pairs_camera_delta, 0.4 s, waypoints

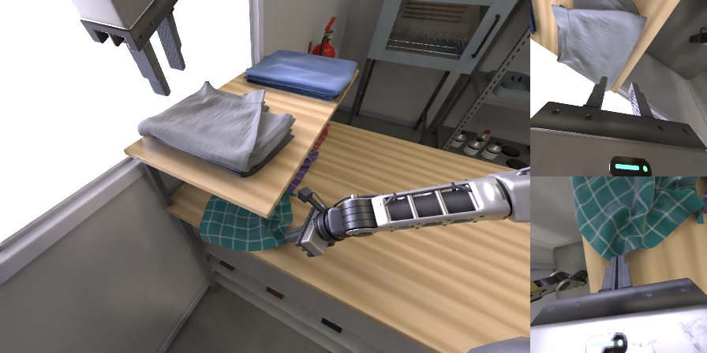R 68 155 574, -51 38 77, 46 -64 62, 2. L -129 -139 297, -7 41 91, -25 88 -41, 39. Base. Head -11 46. Camera 1356, 0 -70 -72

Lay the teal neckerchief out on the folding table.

R: position x=+0 y=+0 z=+0 grip=-1 | L: position x=+0 y=+0 z=+0 | base forward=+0 left=+0 turn_left=-0.3
